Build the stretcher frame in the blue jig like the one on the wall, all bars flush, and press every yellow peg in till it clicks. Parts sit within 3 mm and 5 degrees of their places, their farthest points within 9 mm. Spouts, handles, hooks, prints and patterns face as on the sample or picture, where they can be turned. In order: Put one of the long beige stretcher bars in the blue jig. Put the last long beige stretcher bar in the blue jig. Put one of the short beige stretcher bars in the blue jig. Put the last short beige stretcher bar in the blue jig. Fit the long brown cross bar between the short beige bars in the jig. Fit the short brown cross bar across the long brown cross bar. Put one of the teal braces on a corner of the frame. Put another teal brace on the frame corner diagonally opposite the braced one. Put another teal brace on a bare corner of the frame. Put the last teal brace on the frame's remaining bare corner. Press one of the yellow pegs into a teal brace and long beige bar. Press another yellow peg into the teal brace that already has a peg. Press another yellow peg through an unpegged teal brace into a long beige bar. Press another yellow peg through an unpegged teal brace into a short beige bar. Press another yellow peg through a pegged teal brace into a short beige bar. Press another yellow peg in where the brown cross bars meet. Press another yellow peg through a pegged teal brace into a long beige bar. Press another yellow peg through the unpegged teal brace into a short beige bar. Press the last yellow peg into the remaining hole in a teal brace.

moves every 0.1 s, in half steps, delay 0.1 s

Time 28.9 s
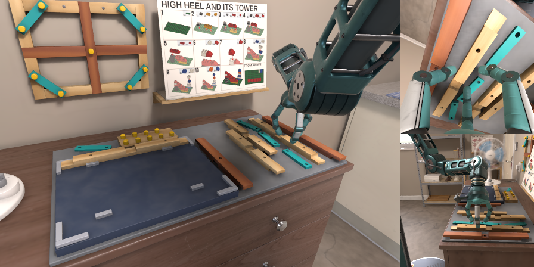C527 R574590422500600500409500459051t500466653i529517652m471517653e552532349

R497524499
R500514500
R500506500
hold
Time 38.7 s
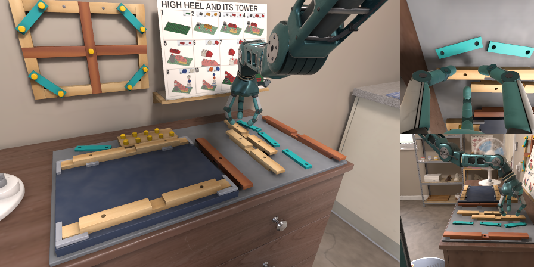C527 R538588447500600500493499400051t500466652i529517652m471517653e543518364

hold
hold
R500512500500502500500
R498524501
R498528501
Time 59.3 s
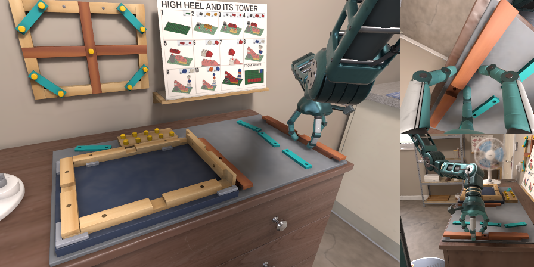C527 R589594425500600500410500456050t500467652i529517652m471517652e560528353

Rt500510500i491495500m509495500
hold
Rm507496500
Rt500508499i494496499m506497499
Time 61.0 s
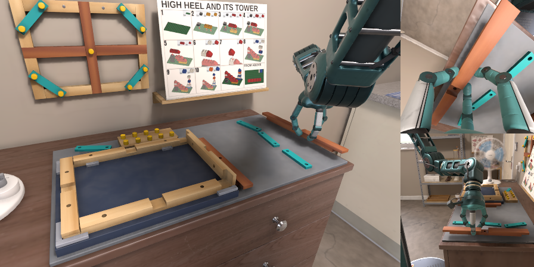C527 R588587425500600500411500455032t500473654i520511652m480512653e559529352

R425468463498474504500
R406486455498468504500
R404494455498468504500
R401500454498466504500
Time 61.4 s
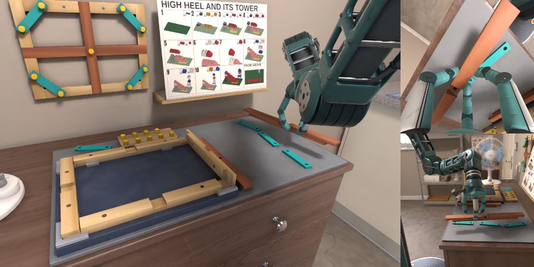C527 R572581417499600499421498439032t500473654i520511652m480512653e554535344

R401500454498464504500
R404500455495462503500
R406500455495462503500
R409500456496464505500
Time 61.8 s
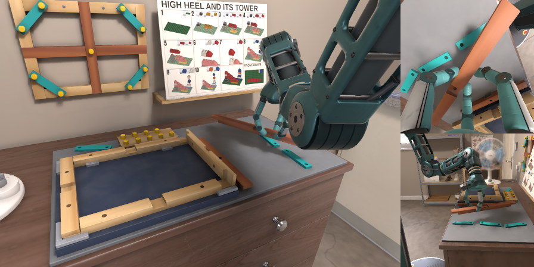C527 R552581408498600496439496421032t500473654i520511652m480512653e547540334

R409500456498464504500
R411500460497464502500
R411500460497462502500
R414500460495462503500t500505498i501500500m500500499
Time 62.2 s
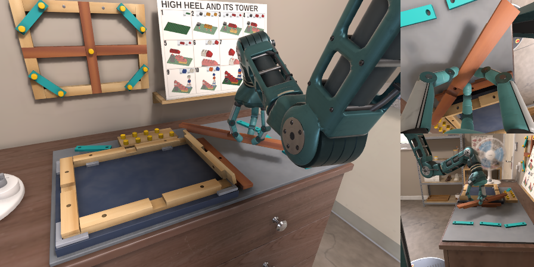C527 R533581399498600493462493408032t500473654i520511652m480512653e543543326

R417500461497462502500t500508497i501501501m499500499
R419500462497464502500t500512495i502501501m499500498
R419500462497464502500t500516493
R418500463495464503500t500519492i499500501m502499498
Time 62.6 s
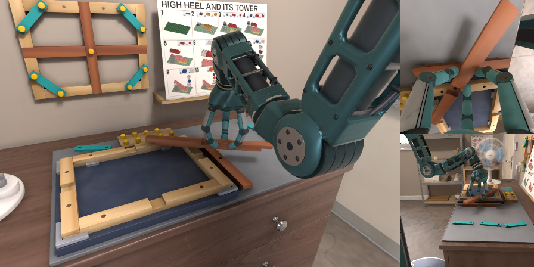C527 R516581391500600490489490401036t500473653i522513653m478513652e540543322

R418500463497462502500t500521491i497498500m504498499
R418498463496462500500
R417498461496464500500
R418500460496464500500
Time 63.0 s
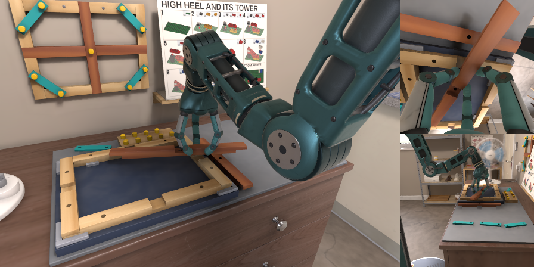C527 R498581383503599488516487402036t500474653i523513654m477513652e535543321

R423502464498466501500
R433502470498470501500
R445504474496476500500
R461508481497484502500
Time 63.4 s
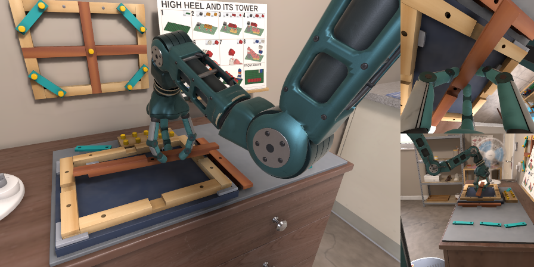C527 R483582376507599487538486409036t500474653i523513654m477513652e530542321

R475510489498490501500
R490508494498494501500
hold
hold
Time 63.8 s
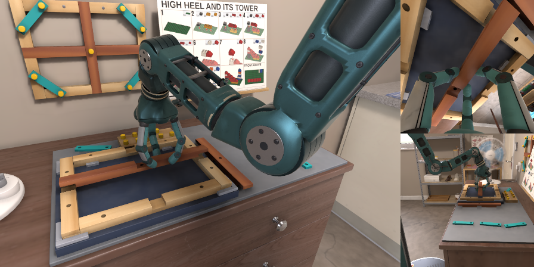C527 R478583374507599486545484412036t500474653i523513654m477513652e527541322

hold
hold
R500506500498502501500
R497510499497502499500
R497514499
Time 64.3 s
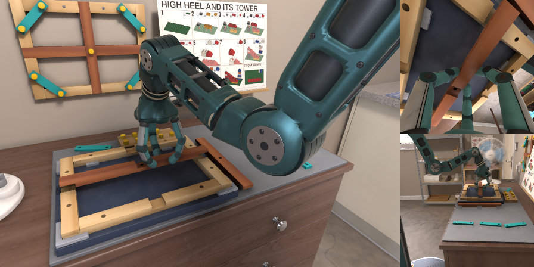C527 R478584374507599486544484412036t500474653i523513654m477513652e528541322

R498514501
R500514500
R500510500
R500506500
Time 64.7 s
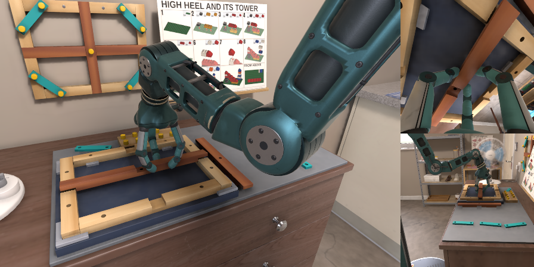C527 R478587374507599485544483412036t500474653i523513654m477513652e527541322

R499504503
R498502504
R499500505
R498500504
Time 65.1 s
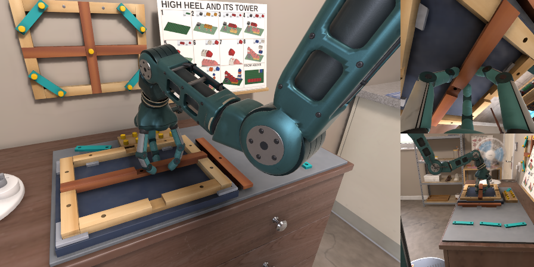C527 R478588374507599485544483412036t500474653i523513654m477513652e527541322

R498500501504500502500
R499502498511500507500t500503500i497498498m503498500
R501504497517500509500t500505499i495497496m505497500
R502508496517500509500t500508499i493496495m508496500
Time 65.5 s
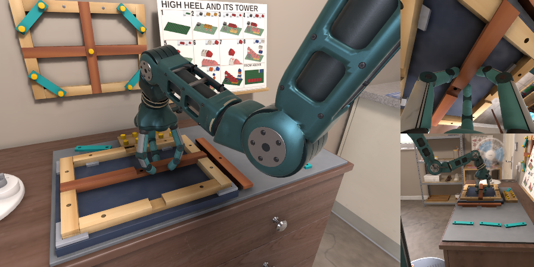C527 R478588374506599488544487411036t500474653i523513654m477513653e529542321

R502512496514500508500t500512497i491495494m509495498
R502510499509500504500t500515495i490494495m510494497
Rt500519492m510494495
hold
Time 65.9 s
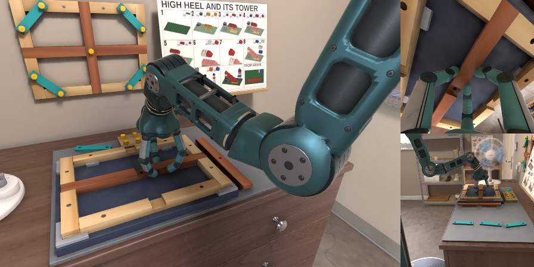C527 R478590374500600498545498411034t500473654i521512651m479512654e533544315

hold
Rt500503499i500500501m500500499
Rt500501500m501500500
Rt500499500i500500499m500500501
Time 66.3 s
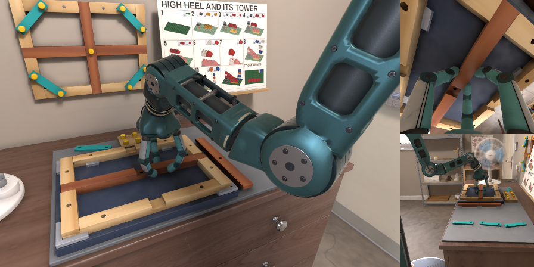C527 R478590374500600499545499411034t500473654i521512651m479512653e533544315

Ri501500499m499500500
Rt500499500i502501500m499501500
R498498501t500499499i502501500m498501499
R501486502t500495499i506503500m494504499
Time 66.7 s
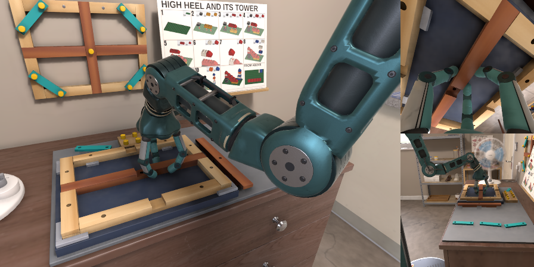C527 R478590374501600498545498411037t500470654i522513651m478513654e533544315

R505474504500502500500t500494499i510506501m491505499
R521466516500508500500t500496499
R538464529500516500500t500500499i504502501m497502500
R561476548500526500500i499500501
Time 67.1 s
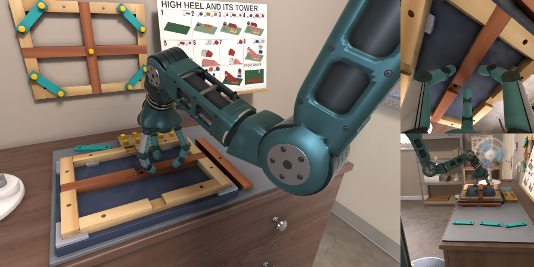C527 R480586375501600498543498410053t500465653i531518652m470517653e533544316

R577492559500534500500i497498500m501499500
R587500565502536499500i498499500
R588500566502536499500
R586500567502536499500
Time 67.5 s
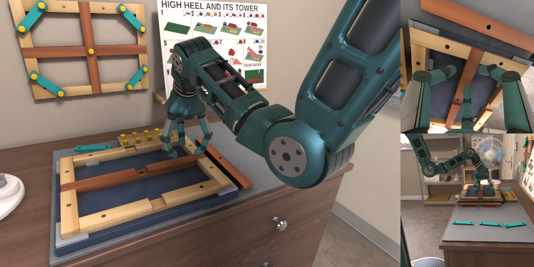C527 R494582386500600499522499402052t500466652i530517653m470517653e536544319

R582502563502534499500
R568512553502528499500
R550524538502520499500
R528530520502512499500
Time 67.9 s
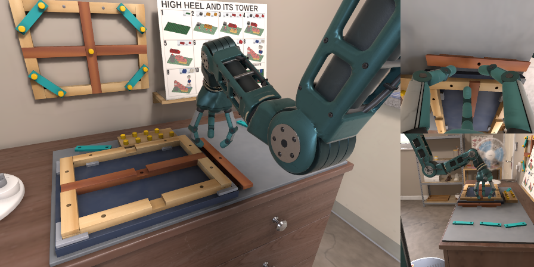C527 R511583399499600499498499400052t500466652i530517653m470517653e538543324

R512528509
R503518501
hold
hold
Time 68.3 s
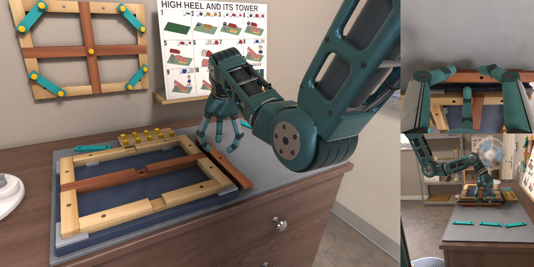C527 R515589402500600500493500400052t500466652i530517653m470517653e539543325

hold
R498506501
R498514501
R500516500
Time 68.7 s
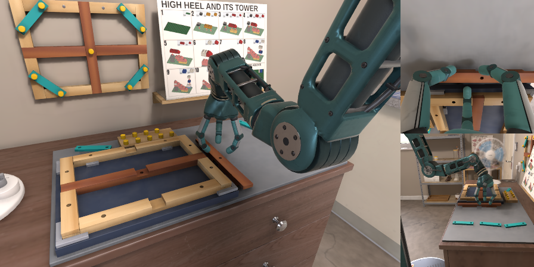C527 R515590402500600500493500400052t500466652i530517653m470517653e539543324

R502514499
R509508504
R516502507
R518500510
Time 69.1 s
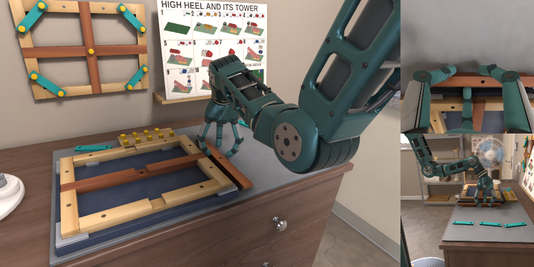C527 R516592403500600500493500400052t500466652i530517653m470517653e539543324

R517498509
R508490505502502499500
R498480504
R486482511500506500500
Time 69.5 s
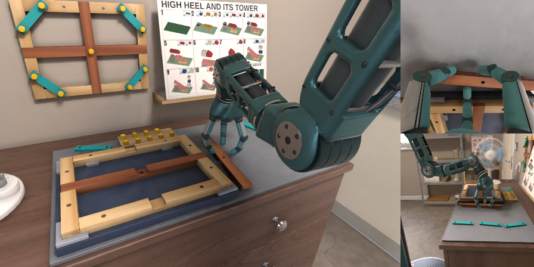C527 R519591404500600500492500400052t500466652i530517653m470517653e540543325

R480490521500512500500
R481496523500512500500
R487498517500510500500
R493500509
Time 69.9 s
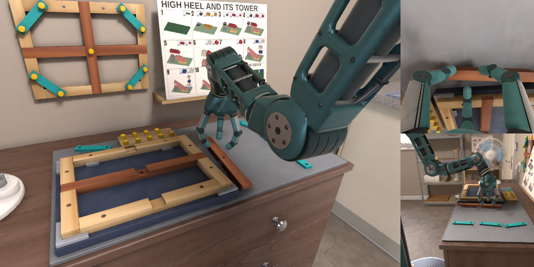C527 R515589408500600500485500401052t500466652i530517653m470517653e537541329

hold
hold
hold
R503512501500502500500
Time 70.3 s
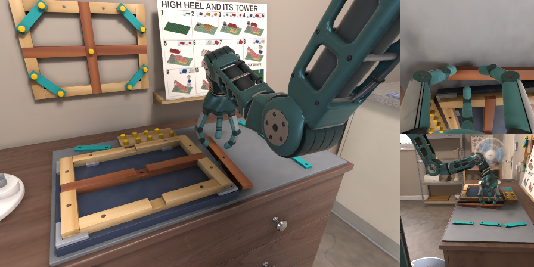C527 R515589408500600500484500401052t500466652i530517653m470517653e537541330

R504522500
R504528500498502501500
R502524499
R500514500500500500500
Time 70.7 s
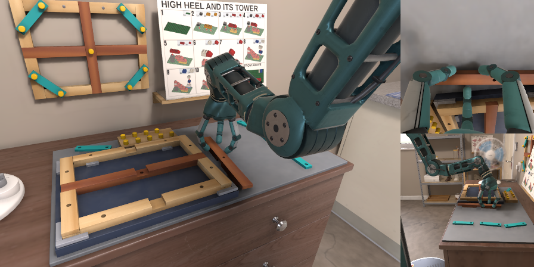C527 R516593408500600500482500402052t500466652i530517653m470517653e537541330

hold
hold
hold
Rt500510500i491495500m509495500
hold
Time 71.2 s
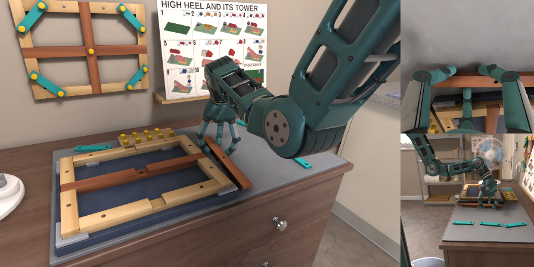C527 R515594408500600500483500402051t500466652i529517653m471517653e537541330

hold
Rt500505500i495497500m506496499
Rt500506499i493496499m510494497
Rt500508499i492495498m514492496
Rt500509498i491495497m517490494
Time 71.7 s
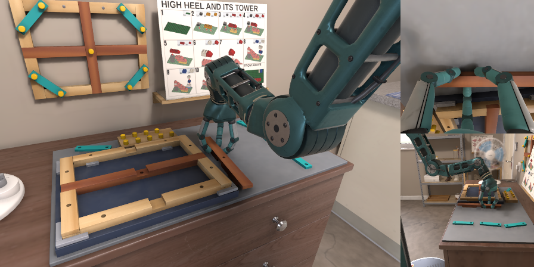C527 R516594408500600500483500402035t500476653i522512653m476514654e537541330

Rt500508497i490495496m519489492
Rt500507496i491495495m521488490
hold
hold
